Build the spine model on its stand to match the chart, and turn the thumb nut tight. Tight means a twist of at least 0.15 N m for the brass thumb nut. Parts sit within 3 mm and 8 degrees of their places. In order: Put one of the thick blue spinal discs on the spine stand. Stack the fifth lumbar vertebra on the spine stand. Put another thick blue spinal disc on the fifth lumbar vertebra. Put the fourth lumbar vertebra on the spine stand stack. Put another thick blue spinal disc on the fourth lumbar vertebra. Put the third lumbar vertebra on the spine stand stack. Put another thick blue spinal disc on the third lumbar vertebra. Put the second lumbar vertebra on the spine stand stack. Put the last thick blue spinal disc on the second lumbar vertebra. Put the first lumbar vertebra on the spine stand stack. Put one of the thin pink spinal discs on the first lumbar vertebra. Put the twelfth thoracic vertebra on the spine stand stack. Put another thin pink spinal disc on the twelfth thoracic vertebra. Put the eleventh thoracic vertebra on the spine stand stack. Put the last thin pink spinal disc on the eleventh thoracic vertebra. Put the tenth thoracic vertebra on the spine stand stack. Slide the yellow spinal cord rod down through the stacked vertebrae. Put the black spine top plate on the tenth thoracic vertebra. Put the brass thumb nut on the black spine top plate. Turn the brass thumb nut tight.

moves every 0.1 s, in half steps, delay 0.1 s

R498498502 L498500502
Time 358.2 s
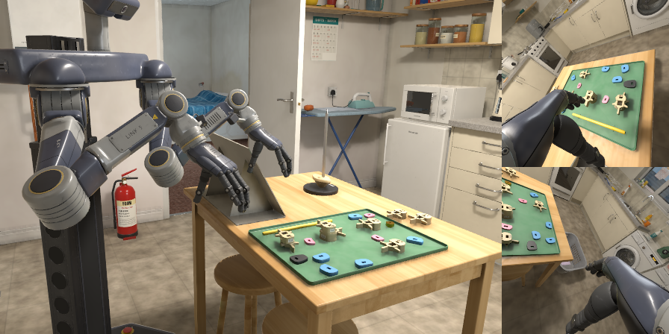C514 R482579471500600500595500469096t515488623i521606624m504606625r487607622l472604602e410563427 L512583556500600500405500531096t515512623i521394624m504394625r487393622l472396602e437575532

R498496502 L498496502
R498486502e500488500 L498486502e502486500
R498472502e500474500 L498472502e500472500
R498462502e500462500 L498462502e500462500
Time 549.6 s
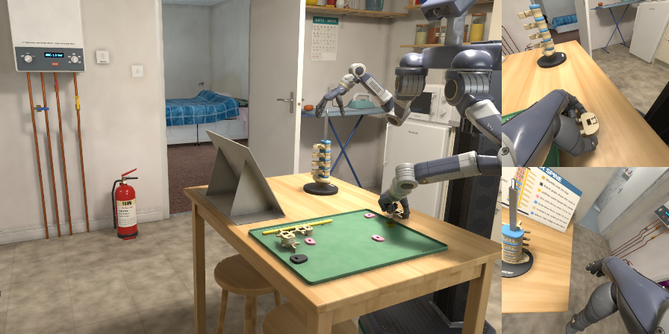C514 R591561732500600500400500494096t515488623i521606624m504606625r487607622l472604602e674560746 L633631597542588522546500411027t515483624i515425625m506457575r490460566l478461560e680564519

Lt500494499i501506499m500500499r500500499l501500499
Lt501487498i502512498m500500497r500500497l501500497
Lt501482497i502517497
Lm500500497r500500497l501500497
L502494500t501482497i501517496m500500497r500500497l501500497
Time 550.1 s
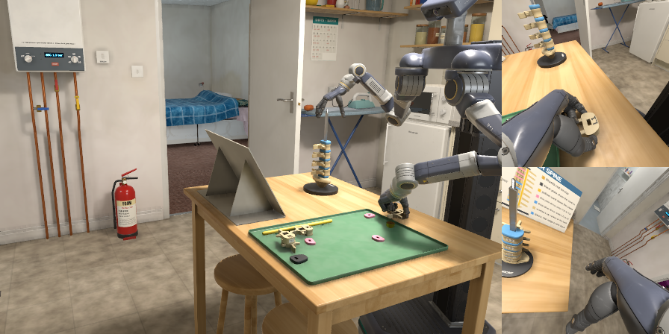C514 R591561732500600500400500494096t515488623i521606624m504606625r487607622l472604602e674560746 L633631597542588522546500411025t515481624i515426625m506457572r490460564l479461558e680564519

L500476500i502517496m500500497r500500497e489480486
L498452502m500500497r500500497l500500498e486472478
L488428512m500500497r500500497l500500498e480476481
L476410523
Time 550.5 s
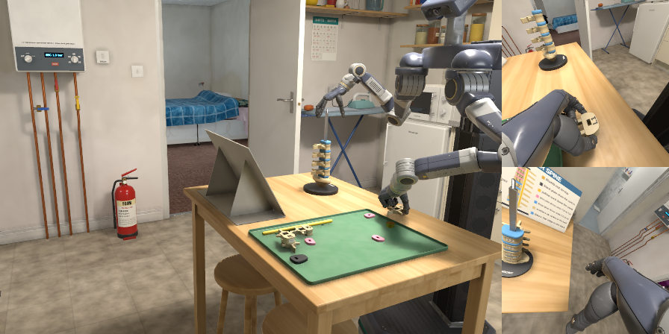C514 R591561732500600500400500495096t515488623i521606624m504606625r487607622l472604602e674560746 L632625597542588522546500411025t515481624i515427625m506457569r491460561l479461555e679561516

L464404535m500500497r500499497l500499498e448502495
L453406545e426516505
L445410553m500500497
L439414558m500499498r499499499l500499499
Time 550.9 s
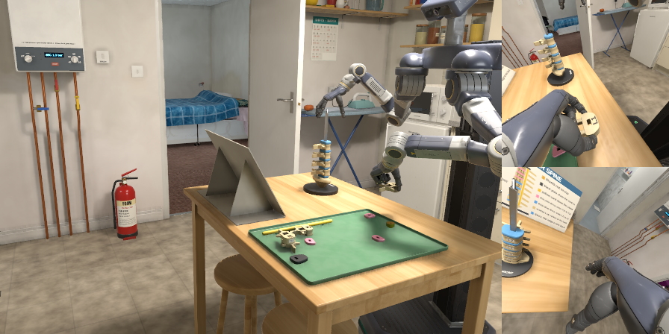C514 R591561732500600500400500494096t515488623i521606624m504606625r487607622l472604602e674560746 L624605604542588521545500411025t515481624i515427625m506456565r491459557l479460552e667560515

L438418562
L436422562500498500500e377474528
L437426564t502482496m500499499r500498499l500499499e380462534
L435428567e388458543
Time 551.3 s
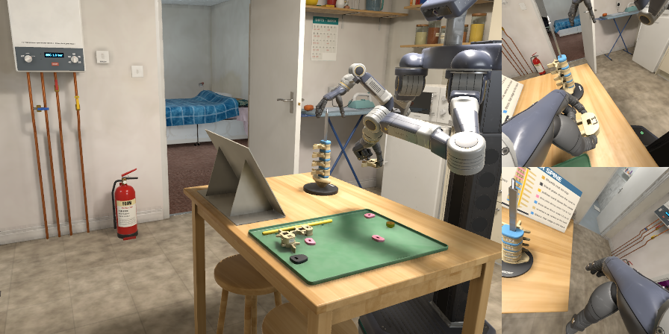C514 R591561732500600500400500494096t515488623i521606624m504606625r487607622l472604602e674560746 L610586618543588521546499411025t515481624i515427625m506456563r490459557l478459551e640558520

L435428569e398456551
L435428569e407452558
L435430569e416450564
L436432571e425448569
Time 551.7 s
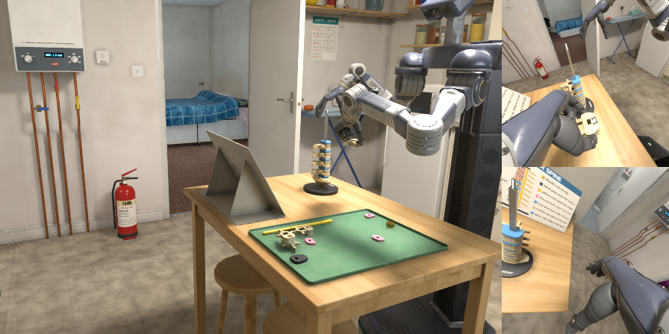C514 R591561732500600500400500495096t515488623i521606624m504606625r487607622l472604602e675560746 L594570633543588521546499411025t515481624i515427625m506455562r490457556l478458551e616547531

L436434573e434446573
L436434573e443448579
L436436575e452450584
L441438576e460450591
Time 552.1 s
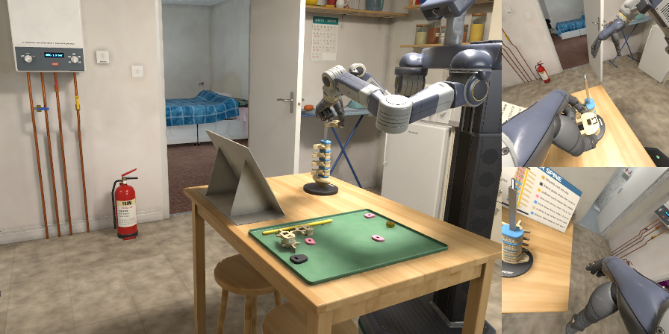C514 R591561732500600500400500495096t515488623i521606624m504606625r487607622l472604602e675560746 L579555649543588521546499411025t515481624i515427625m506455562r490457556l478458551e601535548

L448442572e471452587
L459450566e482456579
L481468550
L500482535502498502500
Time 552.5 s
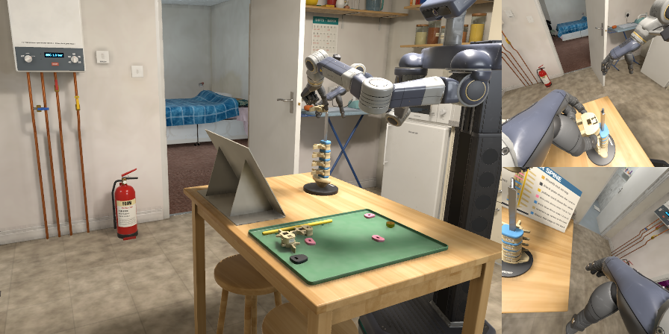C514 R591561733500600500400500494096t515488623i521606624m504606625r487607622l472604602e675560746 L567543666543588521546499411025t515481624i515427625m506455562r490457556l478458551e593524568

L505492515
hold
hold
hold
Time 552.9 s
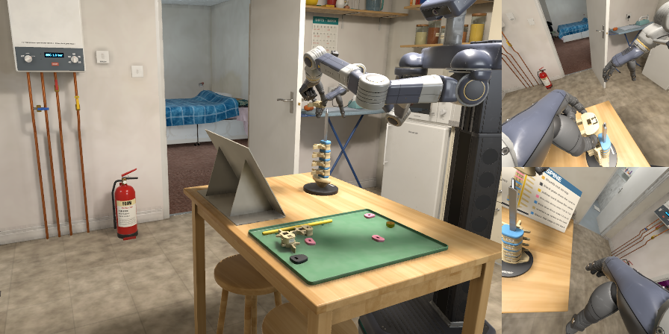C514 R591561732500600500400500494096t515488623i521606624m504606625r487607622l472604602e675560746 L567540671542588522546500411025t515481624i515427625m506455562r490457556l478458551e593522572

hold
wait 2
L503500495
hold
hold
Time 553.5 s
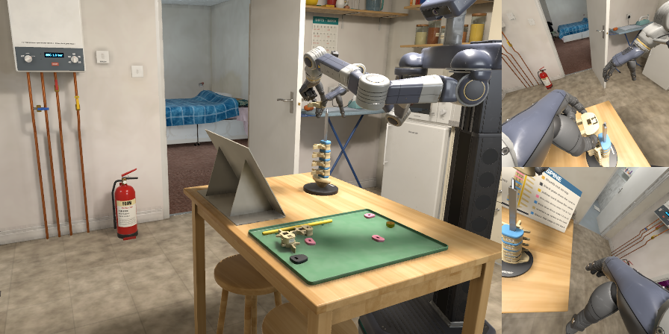C514 R591561732500600500400500494096t515488623i521606624m504606625r487607622l472604602e675560746 L567541671542588522546500411025t515481624i515427625m506455562r490457556l478458551e593522572

hold
L520498507498500500500
L533498514498500502500
L535498516499500504500
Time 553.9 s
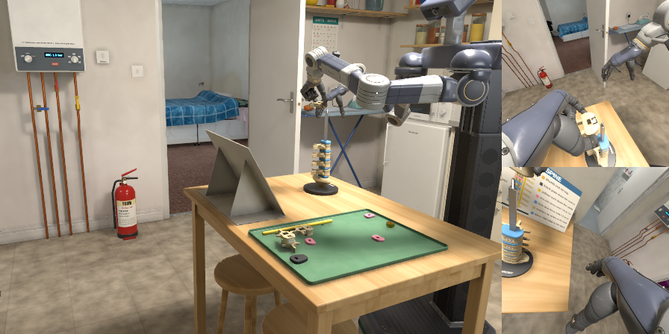C514 R591561732500600500400500494096t515488623i521606624m504606625r487607622l472604602e675560746 L569541672542588521546499411025t515481624i515427625m506455562r490457556l478458551e593522572

L531498513498500502500
L522498508
L513500504
L506506501
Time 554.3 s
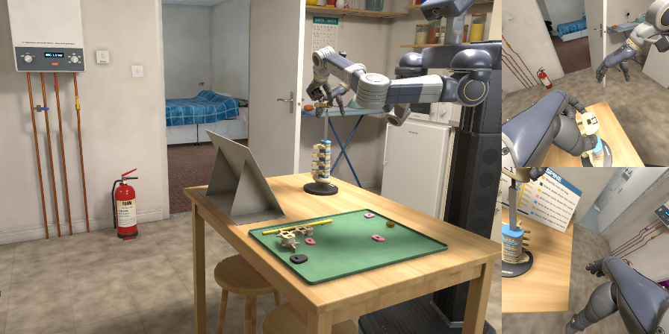C514 R591561732500600500400500494096t515488623i521606624m504606625r487607622l472604602e675560746 L575541675541589521546499411025t515481624i515427625m506455562r490457556l478458551e593522573

L504512499
L502516498t503483496e500500498
L502518498e501502494
L504520497e501512496
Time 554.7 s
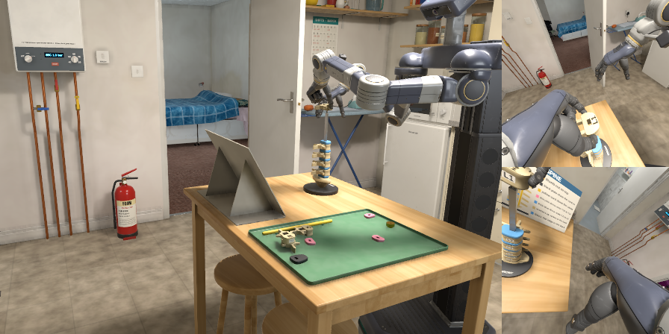C514 R591561732500600500400500494096t515488623i521606624m504606625r487607622l472604602e675560746 L575544675541589520546499411025t516481624i515427625m506455562r490457556l478458551e593523572

L504526497
L502534498
L502544498
L504556497
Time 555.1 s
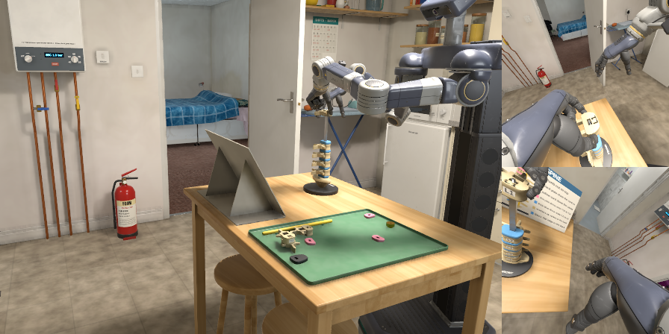C514 R591561732500600500400500494096t515488623i521606624m504606625r487607622l472604602e675560746 L575551675541589521546499411025t517481624i515427625m506455562r490457556l478458551e593526571

L504568497t500483497
L504574497e507538495
L504572497e507532495
L504562497500500502500
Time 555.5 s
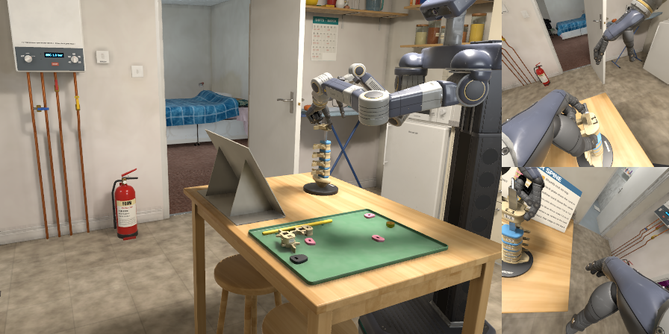C514 R591561732500600500400500494096t515488623i521606624m504606625r487607622l472604602e675560746 L575566675541589521546499411026t516481624i515427625m506455562r490457556l478458551e595535570

L502548498
L502530498
L504514497
L502504498
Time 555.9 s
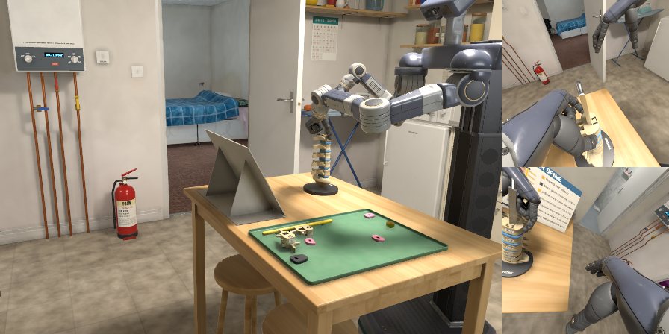C514 R591561732500600500400500494096t515488623i521606624m504606625r487607622l472604602e675560746 L575576675540589521546500411026t515481624i515427625m506455562r490457556l478458551e596540570

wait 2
Lt501487498i501513498
L504502497t500496499i500504499
L504500497t500501500i500499500
L504496497t500502500i500498500
L502488498t500503500i500497500
L502478500t500504500i500497500
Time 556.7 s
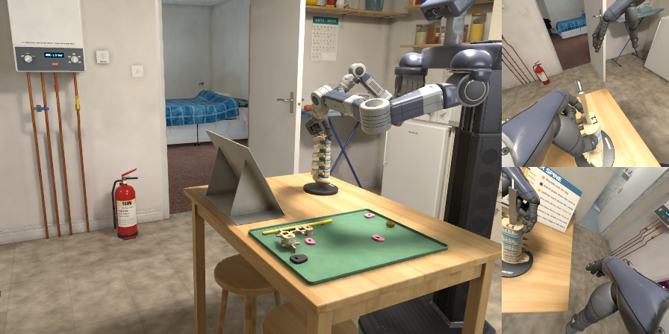C514 R591561732500600500400500494096t515488623i521606624m504606625r487607622l472604602e675560746 L575576675540589521546500411028t516483624i515424625m506455562r490457556l478458551e596541570

L504482499t500505500i500494500m500501505r500502504l500501503
Lm500502507r500501504
Li500497500m500501508r500502507l501502506
Lm500500506l500501503
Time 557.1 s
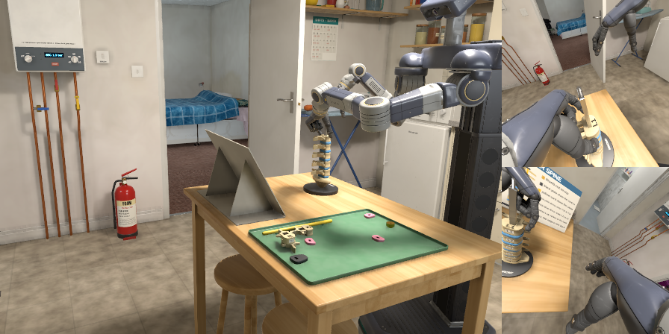C514 R591561732500600500400500494096t515488623i521606624m504606625r487607622l472604602e675560746 L575573675540589521546500411035t516487624i515419625m506456566r490459559l478459553e596540570

Lm500500505r500501502
Lt500503501i500496501r500501500l500500502
L502498498t499510501i499489501r500501501
Lt500518500i500482499
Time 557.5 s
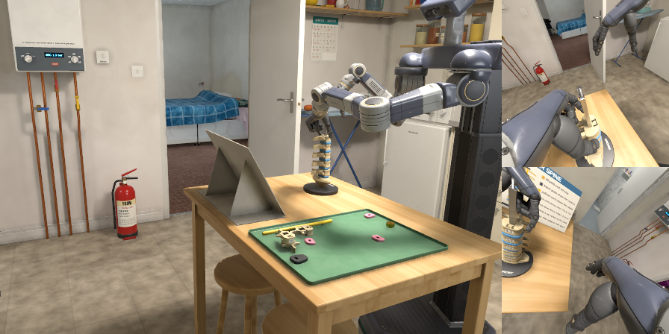C514 R591561732500600500400500494096t515488623i521606624m504606625r487607622l472604602e675560746 L575573675540589521546500411037t516489624i515417626m506457573r490460563l478460556e596540570

Lt500520498i500481497r500500502l501500502
Lt500515498r500500502
hold
Lr500499501
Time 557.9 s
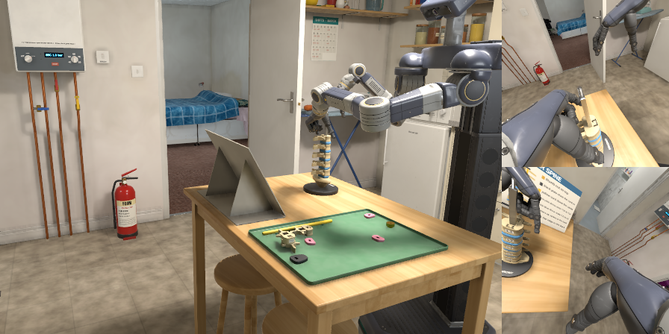C514 R591561732500600500400500494096t515488623i521606624m504606625r487607622l472604602e675560746 L575573675540589521546500411068t515510624i515396624m506457574r490460565l479461559e596540570

hold
hold
L497478496t500488501i500514502
L490460492t500484500i500518497
L479460475t500485499i500516496e495476493
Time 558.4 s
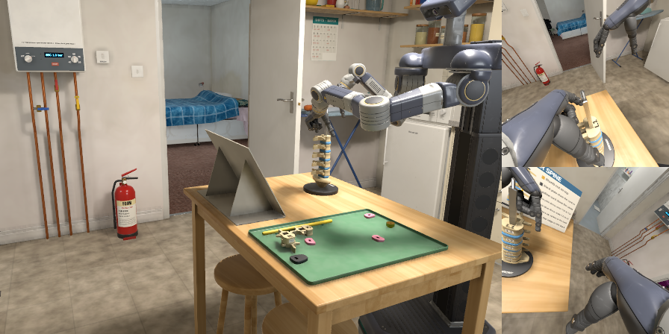C514 R591561732500600500400500494096t515488623i521606624m504606625r487607622l472604602e675560746 L574570675540589521546500411062t515506624i515402625m506457574r490460566l479461559e596539570

L473468454500496500500t500489493i500513485e499480472
L476488425500478500500t500489487i500505493e512498433
L484508403500460500500t500490486i500504493e528508397
L495522395500450500500t500496495i500501499
